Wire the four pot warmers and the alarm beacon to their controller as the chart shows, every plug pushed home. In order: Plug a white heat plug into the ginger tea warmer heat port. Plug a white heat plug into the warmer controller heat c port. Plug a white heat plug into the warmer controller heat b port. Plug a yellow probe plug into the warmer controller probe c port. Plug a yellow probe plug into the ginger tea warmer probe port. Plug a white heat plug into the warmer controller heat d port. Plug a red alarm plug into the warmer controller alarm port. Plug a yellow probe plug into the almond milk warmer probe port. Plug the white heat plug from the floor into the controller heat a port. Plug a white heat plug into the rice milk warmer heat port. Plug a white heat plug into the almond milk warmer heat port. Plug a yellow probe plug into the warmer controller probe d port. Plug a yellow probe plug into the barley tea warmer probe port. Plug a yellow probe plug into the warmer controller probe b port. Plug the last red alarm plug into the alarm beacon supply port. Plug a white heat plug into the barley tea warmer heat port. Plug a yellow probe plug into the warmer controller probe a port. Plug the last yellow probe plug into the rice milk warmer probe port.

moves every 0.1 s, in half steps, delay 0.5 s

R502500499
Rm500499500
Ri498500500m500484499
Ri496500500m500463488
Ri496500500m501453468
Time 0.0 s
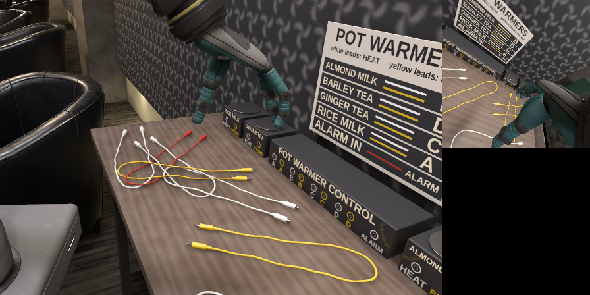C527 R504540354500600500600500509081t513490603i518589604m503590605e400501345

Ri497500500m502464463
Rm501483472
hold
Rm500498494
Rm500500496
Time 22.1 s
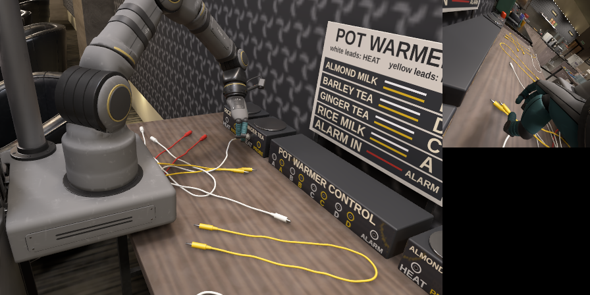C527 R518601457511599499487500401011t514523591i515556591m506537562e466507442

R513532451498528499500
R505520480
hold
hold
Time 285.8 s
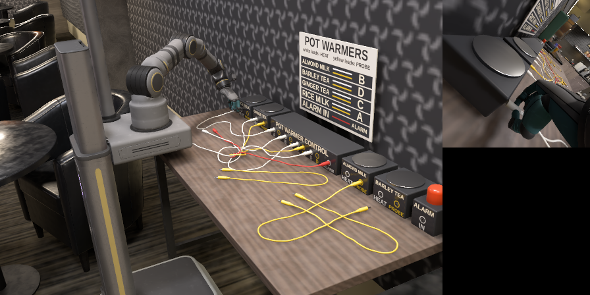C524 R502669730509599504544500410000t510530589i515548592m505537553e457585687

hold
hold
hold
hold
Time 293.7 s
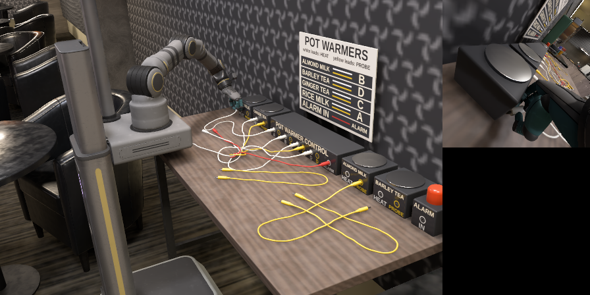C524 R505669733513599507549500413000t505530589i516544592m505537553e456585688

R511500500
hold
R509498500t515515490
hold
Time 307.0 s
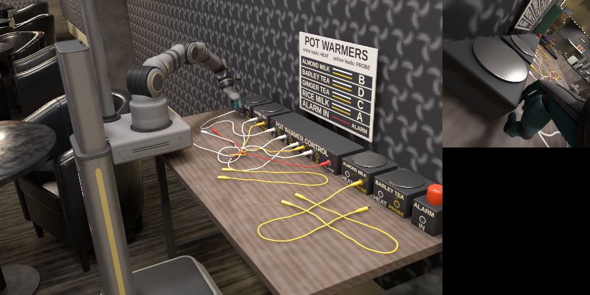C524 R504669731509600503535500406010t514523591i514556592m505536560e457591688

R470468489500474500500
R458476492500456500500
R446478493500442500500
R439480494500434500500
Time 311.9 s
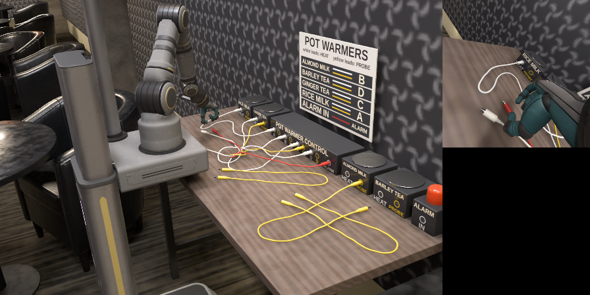C524 R475664686493599508574500567011t514523590i514557592m505537562e457550622

R472540503500488500500
R477546503501488498500
R484542501502492501500
R494534499502496501500
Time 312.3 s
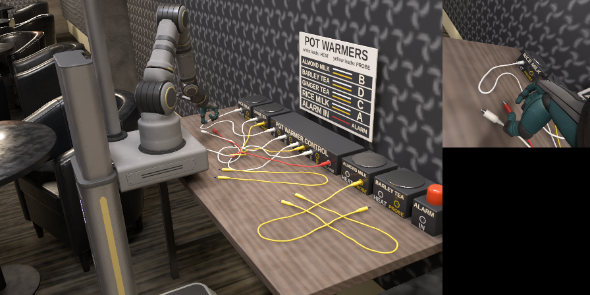C524 R475664687493599508574500568011t514523590i514557592m505537562e457551622

R500522500e522520510
R501514498e522514505
hold
hold
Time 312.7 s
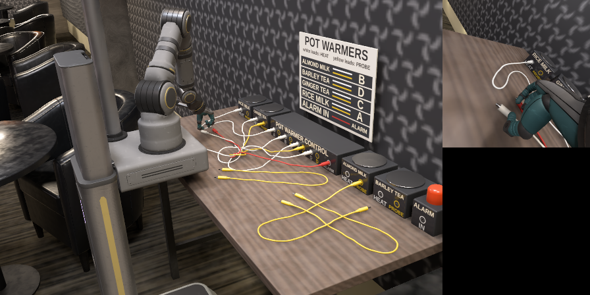C524 R470672687493599507569500573011t514523591i514557592m505537562e460556627

R503500499
Rt500503500i500497500
Rt500505500i500495500
Ri500495500
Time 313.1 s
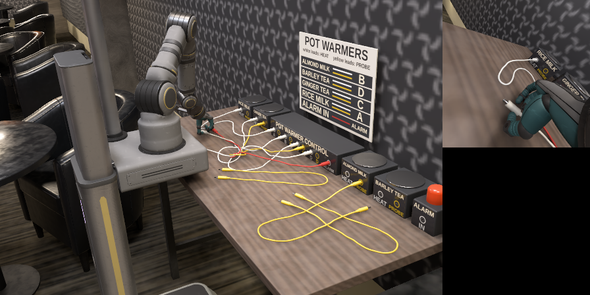C524 R470675687492599507568500573011t514523591i514557592m505537562e464559629

Ri501494500
Ri501494500
Rt500501500i501494500
Rt500498500i500499499
Rt500501498i500498497m500500499
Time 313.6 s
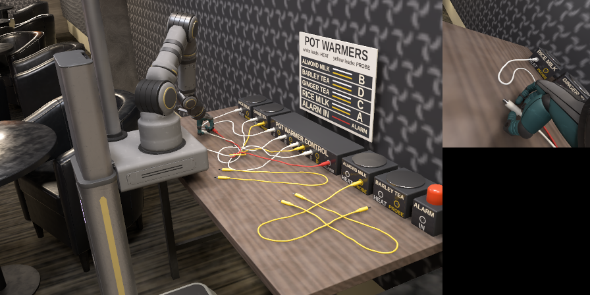C524 R470675687492599507568500573006t514526591i515553592m505537562e464559629

Rt501504497i501496496m500500497
Rt501505497
Rt501506498i501495499m500500497
Rm500500497
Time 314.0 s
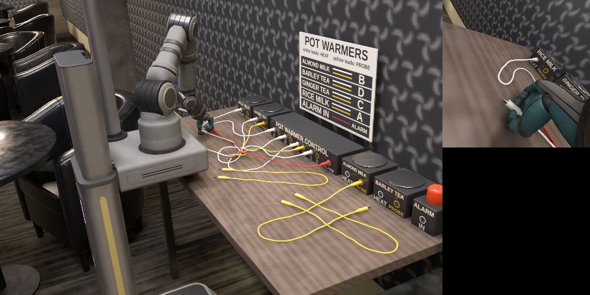C524 R470675687492599507568500573003t514527591i515548593m505537562e464559629

hold
Rt501506498i501494497m500500497
Ri501493497
hold
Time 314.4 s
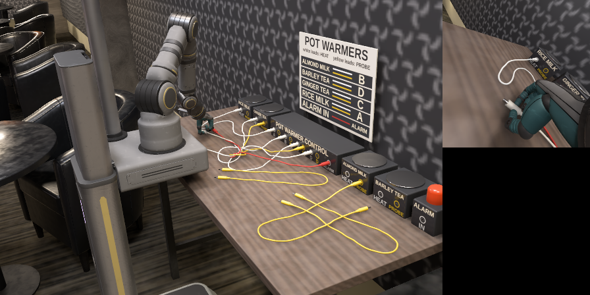C524 R470675687492599507568500573002t515527589i516548591m505537559e464559629

R501498498t501508497i501492496m500500498
R501492498t501513494i502487492m500501498
R501480498t502516491i503485489
R508462497m500501499
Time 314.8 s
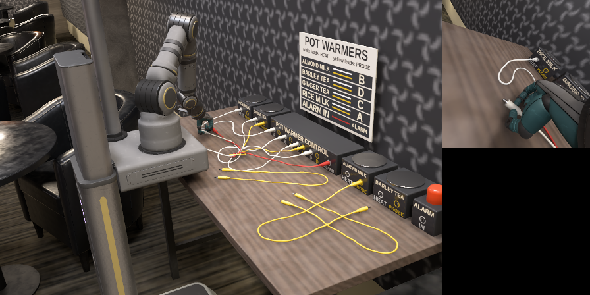C524 R470675687492599507568500573002t515528590i516547592m505537556e464559629

R519446491500504500500t502517491i503484489
R543440473500524500500m500500499
R563444454500544500500
R576454434500558500500
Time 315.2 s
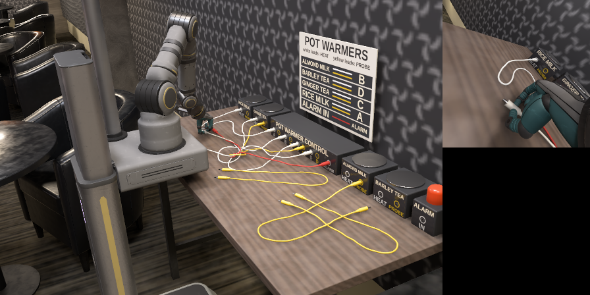C524 R470673687492599507568500573001t515528590i516547592m505538554e463558628

R584464422500560500500
R587474410498558499500
R590480403498554499500
R590484398498552499500
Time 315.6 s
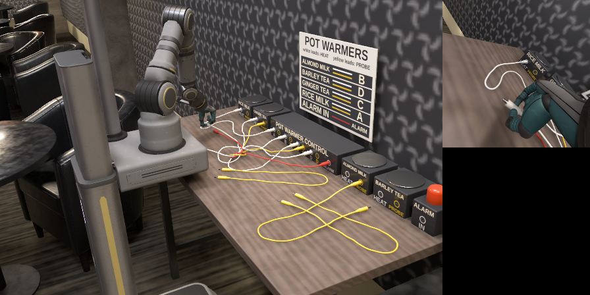C524 R476664683493599509577500563001t515529590i516547592m505538553e460550621

R589488395500550500500
R587490395500548500500
R586492392500546500500
R585494389498544499500
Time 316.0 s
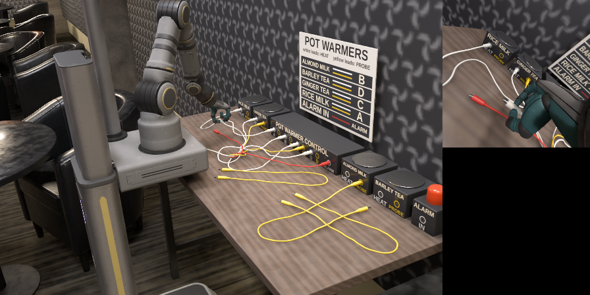C524 R494658666497599510596500527001t515529590i516547592m505538553e459545613

R584496389498544499500
R584496389498542499500
R584498387500542500500
R583500386500540500500e523506488
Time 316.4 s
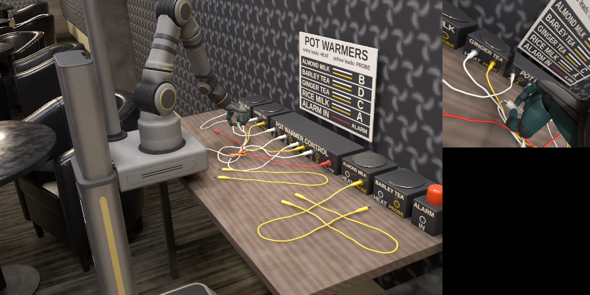C524 R510656646500599511600500497001t515529590i516547592m505538553e461543606

R580500382500540500500
R579500384498538499500
R578502382498538499500
R576504381498538499500
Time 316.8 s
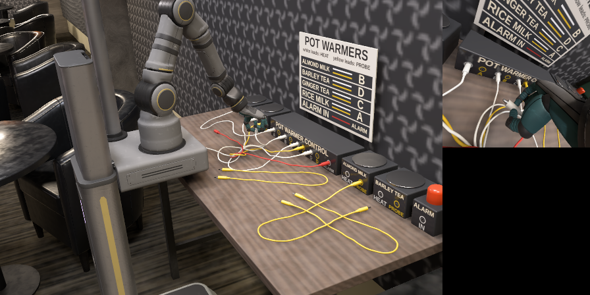C524 R526656625503599511595500470001t515529590i516547592m505538553e465542602

R574506380498538499500
R572508379500538500500
R572508379500538500500
R569510377501540498500
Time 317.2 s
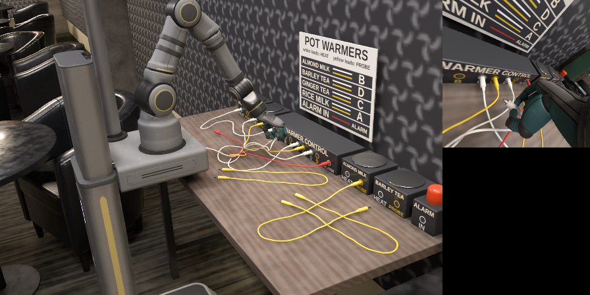C524 R539656606505599510587500450001t515529590i516547592m505538553e471545600

R562514377498540499500
R550522380498540499500
R537526389498540499500
R517526420499532497500
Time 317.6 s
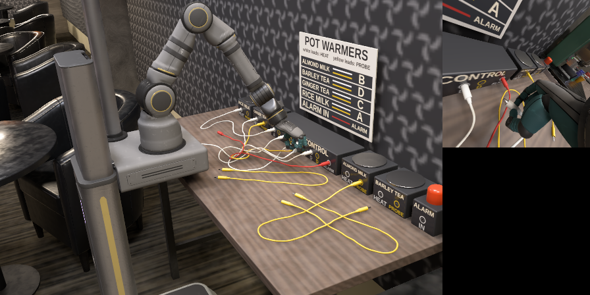C524 R554658581507599508570501428001t515529590i516547592m505538553e480549597

R503522451501524498500
R495512478
R497504492498506499500
hold
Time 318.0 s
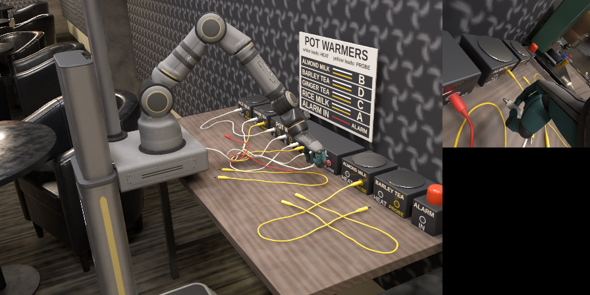C524 R562662561508599505551500414001t515529590i516547592m505538553e491557590

hold
hold
hold
hold
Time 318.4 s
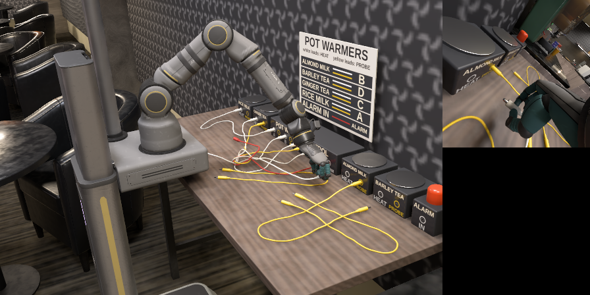C524 R562665555510599504541500409001t515529590i515547592m505538553e494560588

R500500500
hold
R498502499
hold
R500500500
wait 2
R511504505
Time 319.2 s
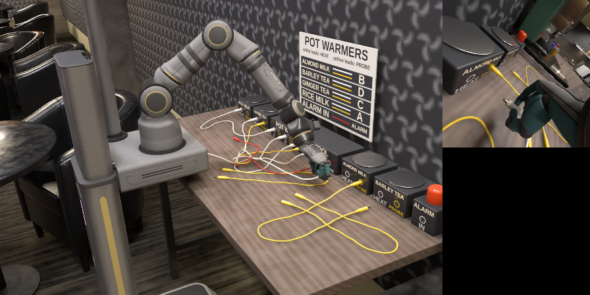C524 R562665555510599504541499409001t515529590i515547592m505538553e494560589

R522508510
R535514514501500503500
R543516517
R548516520501502503500
R549514522
R544508520e520532489
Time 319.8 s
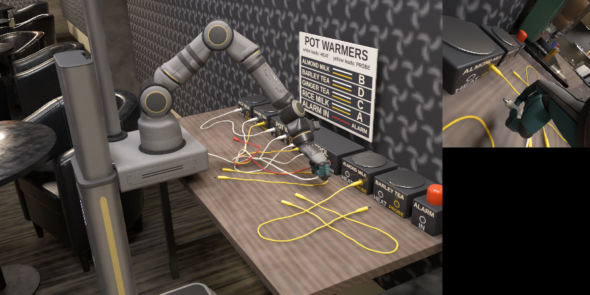C524 R564665556510599504541499409001t515529590i515547592m505538553e495561589

R535504516500502500500
R526500510
R518500508
R513500506
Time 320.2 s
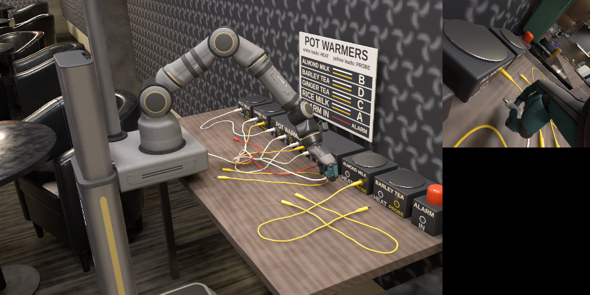C524 R572668559508600504540501408001t515529590i515547592m505538553e499568588

R507500503
R505500502t503516492
R505500502
R505500502
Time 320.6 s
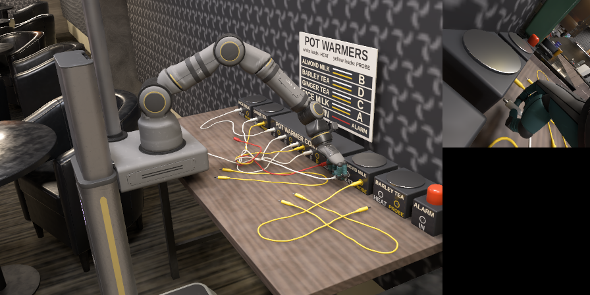C524 R578669562508600504539501408001t515529590i515547592m505538553e501572586

hold
hold
R509498504
R512498508
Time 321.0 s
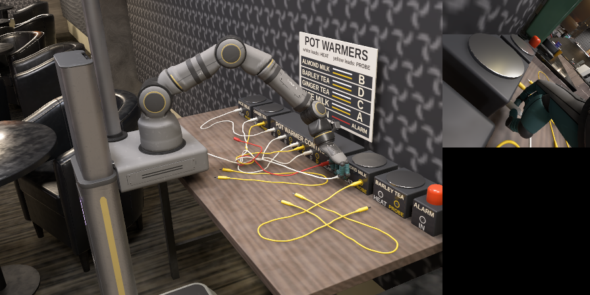C524 R579669562508600504539501408001t515529590i515547592m505538553e502572586

R515500511
R515500511500498500500
R517500512
R517500512
hold
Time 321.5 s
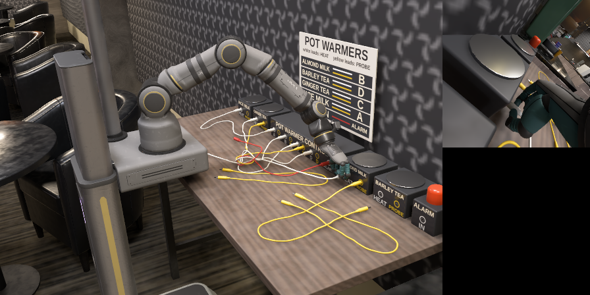C524 R579669563508600504539500408001t514529590i515547592m505538553e502573586

hold
R509500509
hold
hold
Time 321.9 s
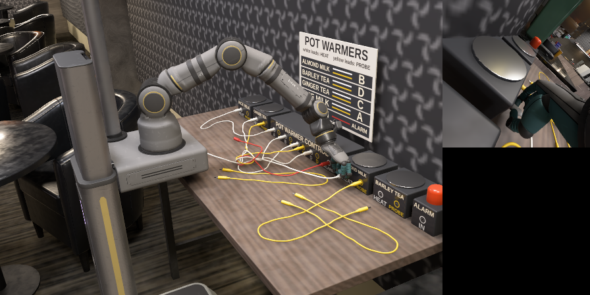C524 R580669563508600504539500408001t514529590i515547592m505538553e502574587

hold
R503500508
R499500506t503512494i503487492
Rt501504498i501495497
Rt499499500i500501500
R502500505t499498500
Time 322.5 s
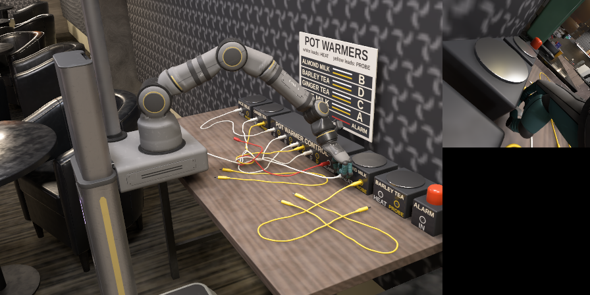C524 R581669563508600504539500408001t514529590i515547592m505538553e503574587

Rt500498500i500501500
Rt500497500i500501499
Rt500495500i500505499m500500501
Rt500497500i499506498m500499505
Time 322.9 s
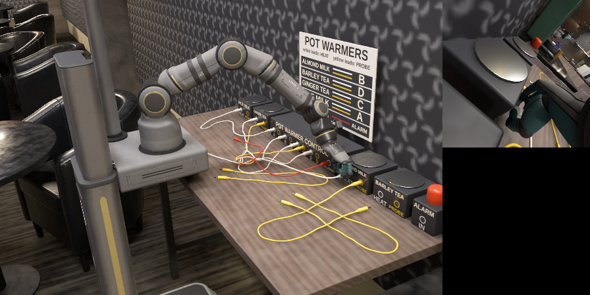C524 R581669564508600504540500408003t514528590i515549593m505538553e502574587

Rm500498506
Ri500502500m500499506
R498498499i500499501m500500505
R498484499
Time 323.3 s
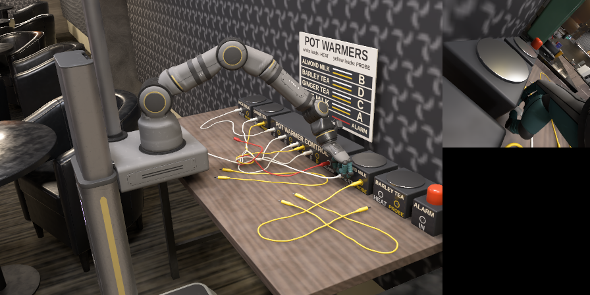C524 R581669564508600504540501408007t514525590i515552592m505538553e502574587

R496470498t501499501i500501500
R491456496i500501500m500500501
R484450491500498500500
R477456487500490500500t500499500
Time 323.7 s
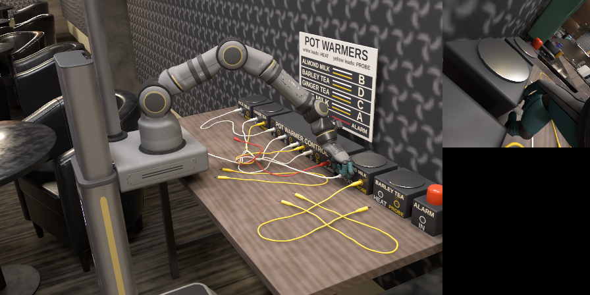C524 R581669564508600504540500408009t514524590i514556592m505536561e502574587

R472468485500476500500
R463476479500458500500
R457480474500444500500
R454484470502436501500
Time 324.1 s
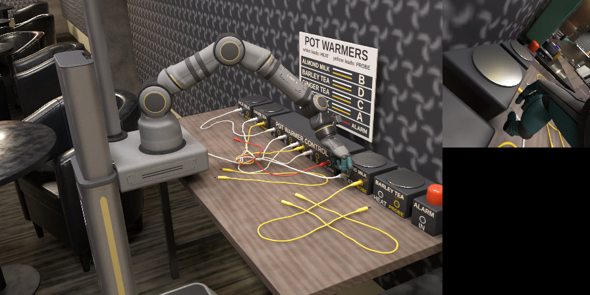C524 R579661563509600504541500409011t515523591i514556592m505536562e499568586

R458488472502432501500
R460490473502432501500
R461496474502434501500
R466500478502440501500
